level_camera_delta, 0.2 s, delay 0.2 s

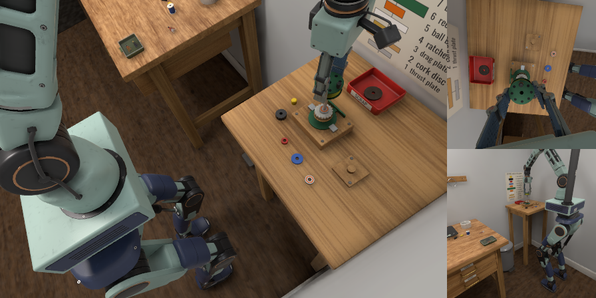R 128 494 392, 0 100 -1, -62 -1 -79, 56. Base. Camera 1479, -17 87 46, 98 19 0

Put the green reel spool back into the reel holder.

R500509498500500500492 B500500500
